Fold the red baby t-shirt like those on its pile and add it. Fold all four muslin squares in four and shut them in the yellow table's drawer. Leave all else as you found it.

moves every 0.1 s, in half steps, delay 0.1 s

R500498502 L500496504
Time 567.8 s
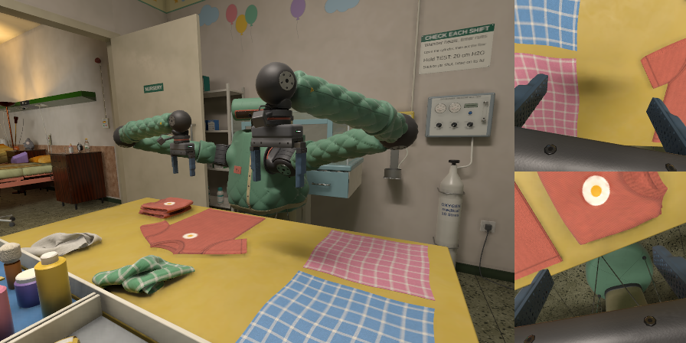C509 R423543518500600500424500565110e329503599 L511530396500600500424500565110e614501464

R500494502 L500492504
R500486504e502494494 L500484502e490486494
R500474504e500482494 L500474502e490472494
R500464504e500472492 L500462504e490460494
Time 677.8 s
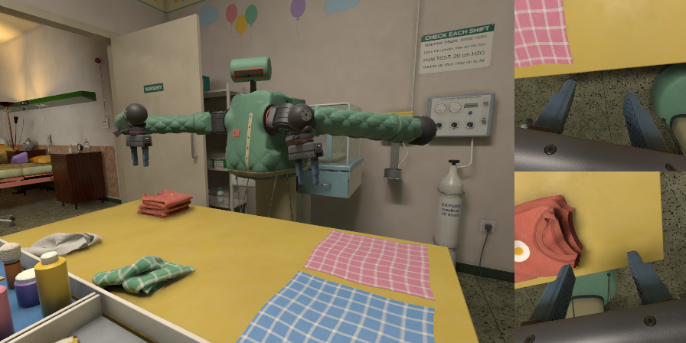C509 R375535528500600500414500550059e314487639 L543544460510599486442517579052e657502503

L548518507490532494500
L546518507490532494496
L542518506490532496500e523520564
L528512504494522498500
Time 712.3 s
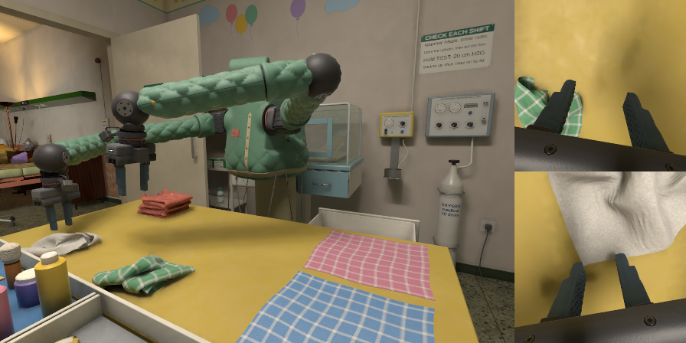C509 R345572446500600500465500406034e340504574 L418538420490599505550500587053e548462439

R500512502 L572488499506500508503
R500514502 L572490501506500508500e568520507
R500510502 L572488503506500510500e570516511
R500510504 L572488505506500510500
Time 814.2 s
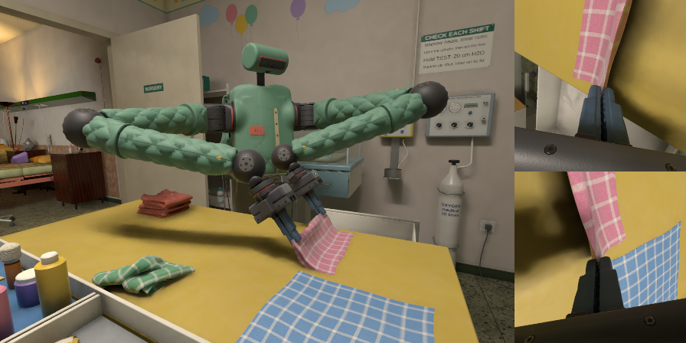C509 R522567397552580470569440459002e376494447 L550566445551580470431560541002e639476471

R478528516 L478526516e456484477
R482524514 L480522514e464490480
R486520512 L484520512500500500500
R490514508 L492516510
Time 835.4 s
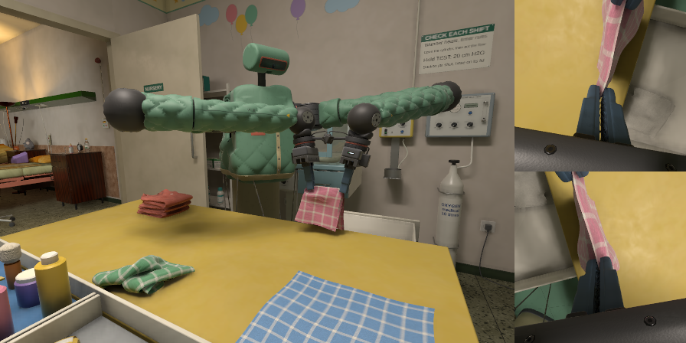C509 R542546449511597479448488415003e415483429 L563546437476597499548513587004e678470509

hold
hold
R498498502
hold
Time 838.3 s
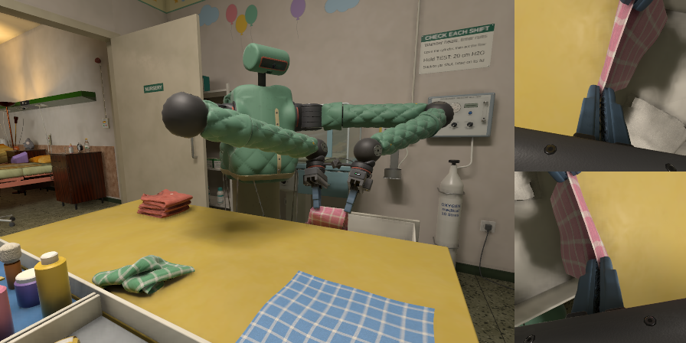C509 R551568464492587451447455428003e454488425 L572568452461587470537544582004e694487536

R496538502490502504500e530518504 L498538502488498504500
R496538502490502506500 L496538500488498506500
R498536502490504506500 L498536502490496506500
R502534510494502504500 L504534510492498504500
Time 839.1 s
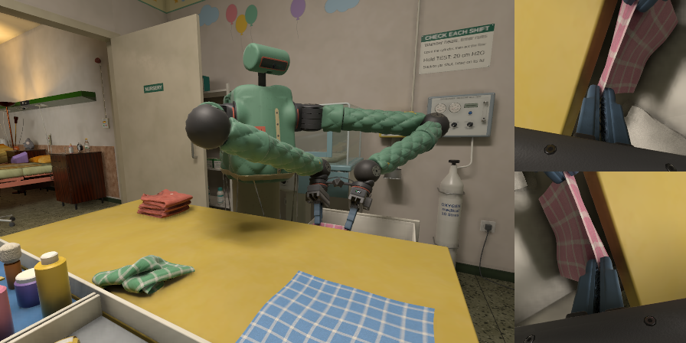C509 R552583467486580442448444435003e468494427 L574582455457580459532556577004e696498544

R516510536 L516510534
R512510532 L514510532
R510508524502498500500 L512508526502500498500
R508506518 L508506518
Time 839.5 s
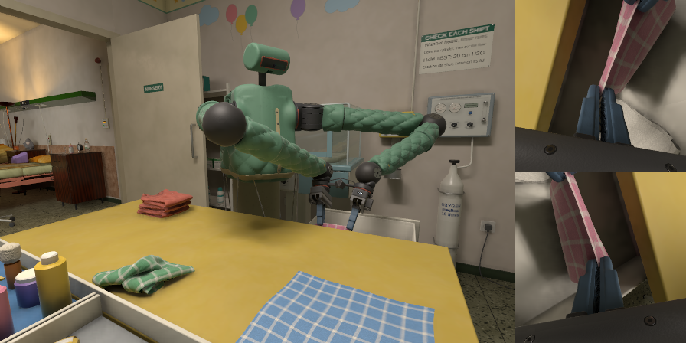C509 R556585474486580442448444435003e477494429 L578585461456580459532556577004e698498552

R504504514502500498500 L504504512502500498500
L502502508
hold
hold
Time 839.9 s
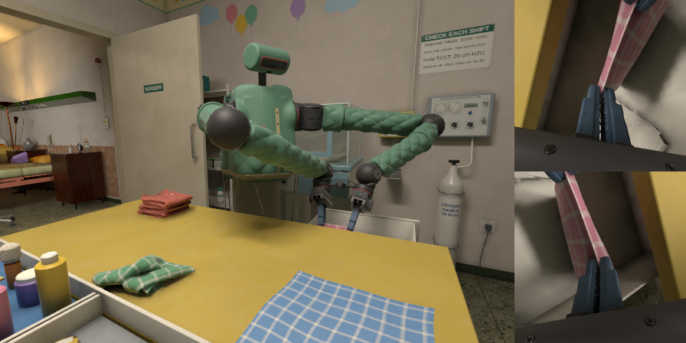C509 R558587477487581443448445434003e479496429 L579587464457581460532555577004e698498554

R498498502
L498496500500500500500
hold
hold
L498498502
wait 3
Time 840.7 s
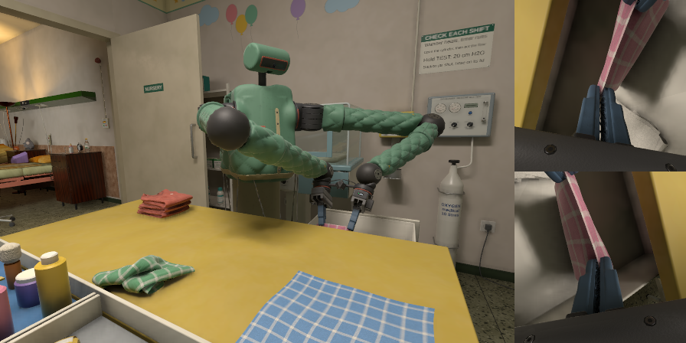C509 R558587477487581443448445434003e479496429 L579587464457581461532554577004e698498554

R500502508502500500500 L500502506502500498500
R504508514 L504508514
R510514522506498498500 L508516522506502498500
R512518526508498496500 L512520526508502496500
R512522528510498494500 L512522526508502494500
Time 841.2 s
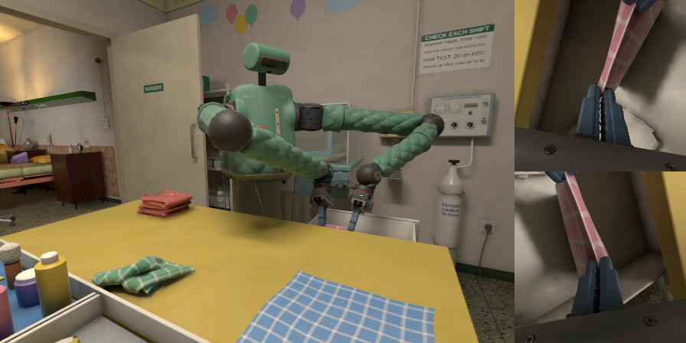C509 R559589479487582445448447433003e481499430 L581589467458583463533552579004e699498556

R512526528510498492500 L510526528510502494500
R512526526510498492500 L512526526512502494500
R512526526510496494500e502524504 L512524526512504492500
R510526526512496494500 L512526526512504492500e498494486
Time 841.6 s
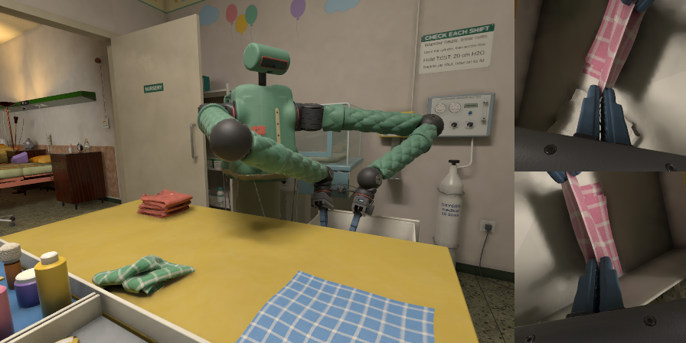C509 R562594484492587450447454429003e481505431 L584594472460587469536545581004e699498557

R512526526514496492500 L512528526512504492500
R510526524516498490500 L510526524514502492500
R510526524516496490500 L510526524516504490500
R508524520514496492500 L508524520514504490500
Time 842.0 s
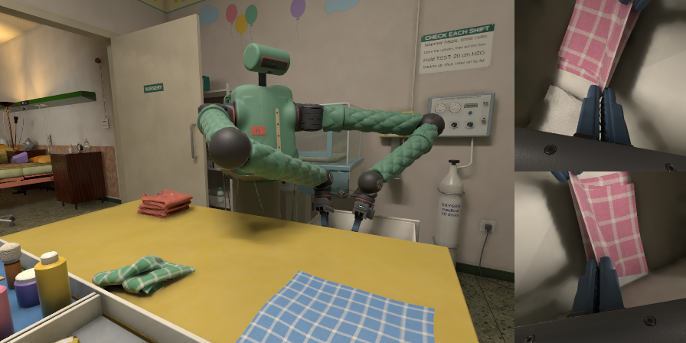C509 R565601489498591459446464423003e479511431 L587600477465591479540536584004e699497555

R508522518512496492500 L508520518514504492500
R504514514510498494500 L506514514510502494500
R502508510506498496500 L502508510506500496500
R500504506504500498500
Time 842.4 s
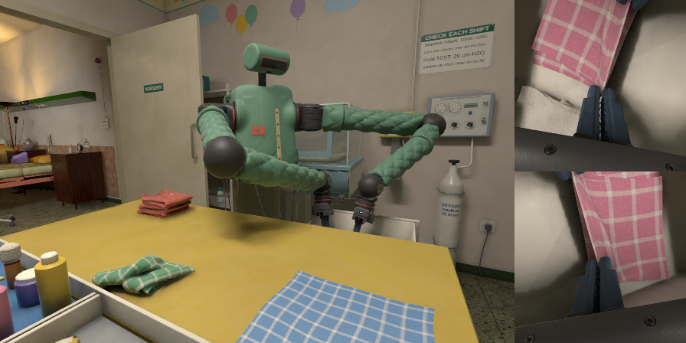C509 R567605493504594467447474419003e475516432 L589605480469594488544525586003e698498551

L500498502502500498500
hold
hold
R500496504500500498507 L500498506500502500506
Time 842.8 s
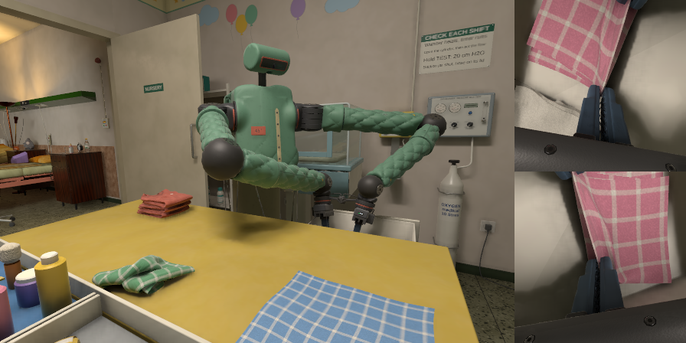C509 R568606493505595469447476419003e475517432 L589606481470595490545523586003e698498551

R502496508502498498516 L502498508502502498515
R502498510 L502498510
R504498510502500498510e504500500 L500498510502500498517
R504496510502500498500 L502498512
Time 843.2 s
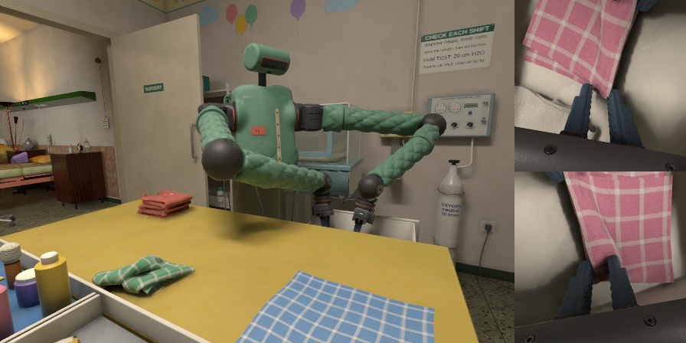C509 R568606494506595470447477418019e475518432 L589606482471595491545522586018e698497551

R504496510504498498500 L502498510502500498500
R502496510506498496500 L504496510504502496500
R502494510506498496500 L504494512508502496500
R504490512506498496500 L504490514508502496500
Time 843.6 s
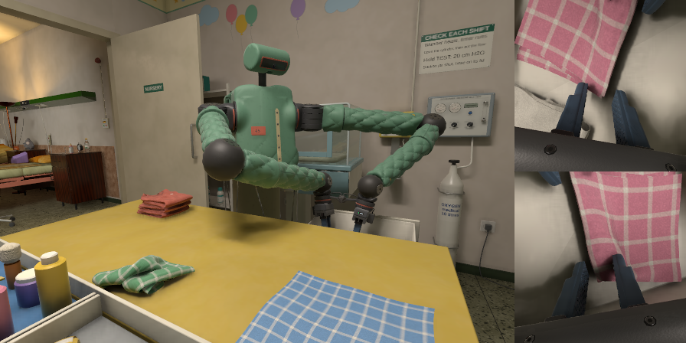C509 R569606496508596473447481417028e474518432 L591606484472596493546520586028e698497552

R506486516506498496503 L504486516506502496500
R506484516506500496503 L506484516506502496500
R506482516506500496500 L506482514506502496503
R504474510506498496500 L506474508506502496500
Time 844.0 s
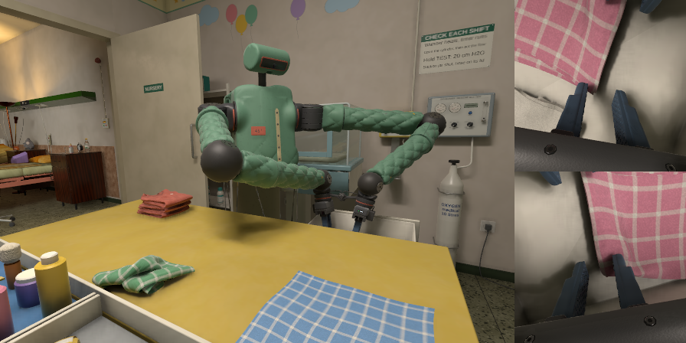C509 R571604499511597477448486416031e474519432 L592604487475597498548514587028e698496553

R502464506506498496500 L506464504506500496500
R500458502506498496500e486480492 L506458500506500496500
R498462504506498496500e486480492 L506460500506502496500e498478494
R500474502 L502474500
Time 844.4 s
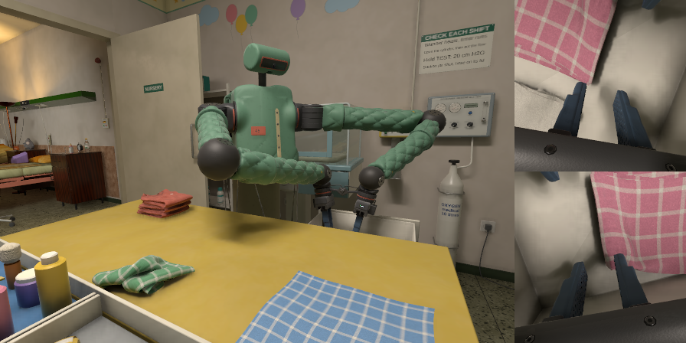C509 R572598500514597481448491415031e471517431 L594598487478597502549509587031e699493554

R498490502502500500500
R498498502
hold
hold
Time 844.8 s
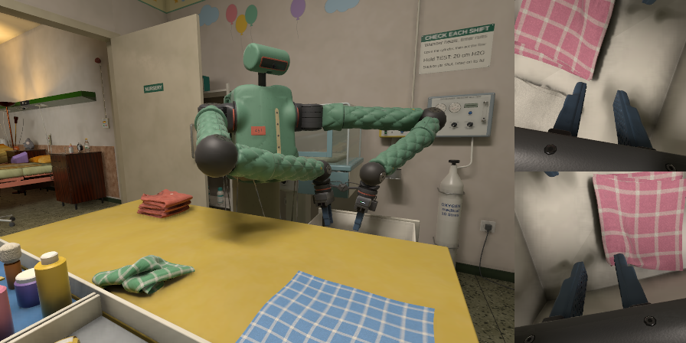C509 R572595500514598483449493415031e470515430 L594595487478598504549507587031e699491553

hold
hold
R496498500 L496498500
hold
L496496502
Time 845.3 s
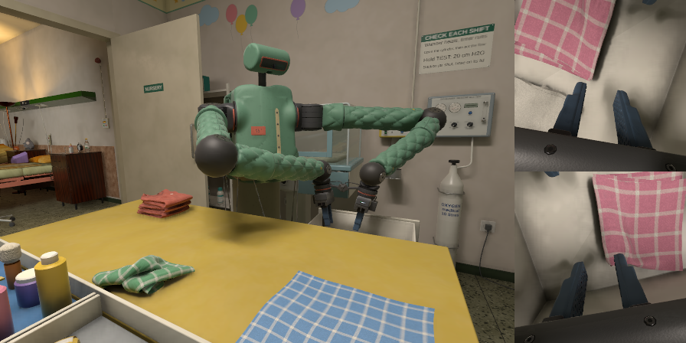C509 R572595500514598483449493415031e470515430 L594595487478598504549507587031e699491553

hold
hold
R508492492500500498500 L506492492502500498500
R518488480 L514488480
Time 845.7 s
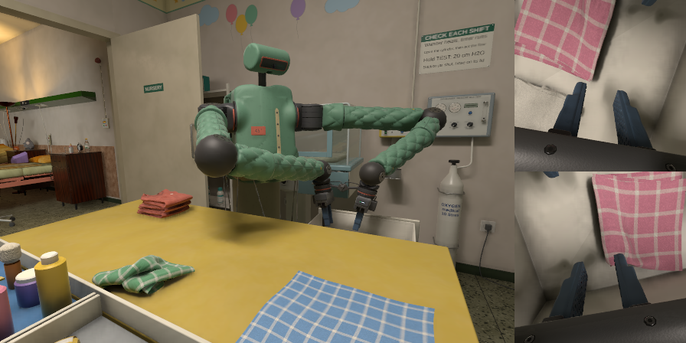C509 R572595500514598483449493414031e470515430 L594595487479598504549507587031e699491553

R528482464502500498500 L522484464502500498500
R533480454502500496500 L527482454502500496500
R535484446502500496500e490484494 L527482448502500496500
R535490444502500496500e494486496 L525488446502500496500
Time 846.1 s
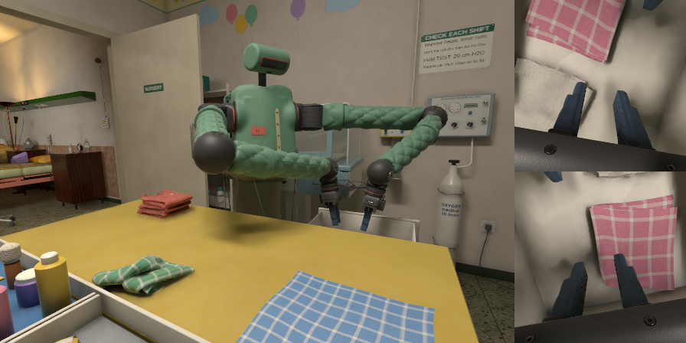C509 R578592492516597485448495414031e469513430 L599592479480598506550505587031e698489551

R535494442502500494500e490490496 L523494444502500496500
R531498440502498494500e488498498 L521500442502500494500
R527504440502498494500e486502498 L517504442502502494500
R523508440 L513506442502502494500
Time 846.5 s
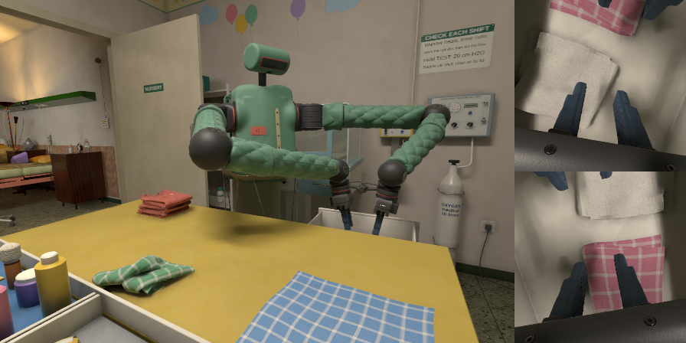C509 R585591479520597486449498414031e467510429 L604592467484598508550502587031e697488545

R523512440500500496500 L513512442500500496500
R521516442500500496500 L513518444500500496500e481506450
R515524454 L511526456e481508454
R510530470 L506528470
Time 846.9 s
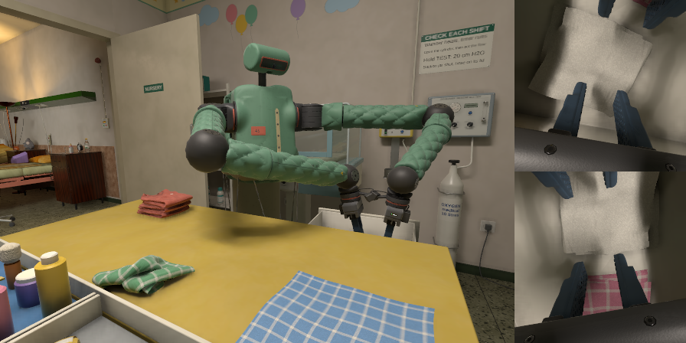C509 R590595466522597487449500414031e465511429 L607595454486599509551499586031e693488535

R506528484498500498500 L504528482
R502520492 L502518490
R500508498 L500508498
hold
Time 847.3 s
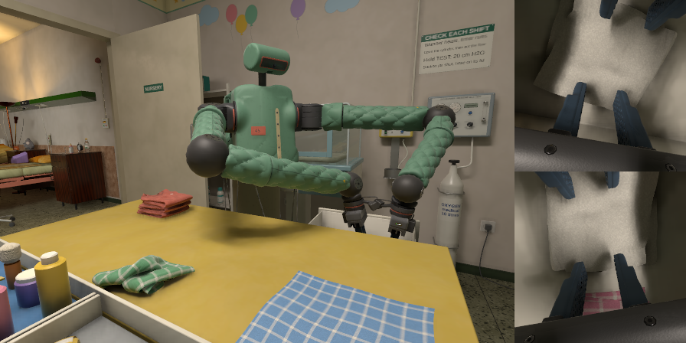C509 R592601463523597487449500414031e465514429 L609601451487599509550499586031e691490531

hold
hold
R498512500 L498510498498500500500
R500526498 L498524498
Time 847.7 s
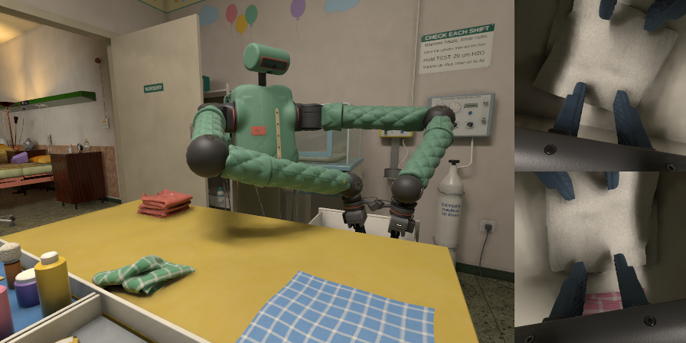C509 R592601463523596487449500414031e465515429 L608601451487599508550500586031e691490531

R500532498 L498532498
R500530500e510516506 L498528498
R500516502500498500500e510508504 L498516500
L498504502498500500497
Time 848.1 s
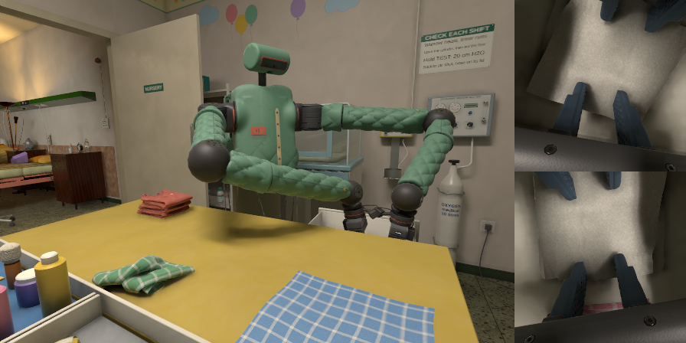C509 R592608462523597487449500414031e465518430 L608608450486599508551500586031e690493529

R498498502500500500497
R498498500500500500509 L498496502500500500490
R498498500
L498496500500500500510
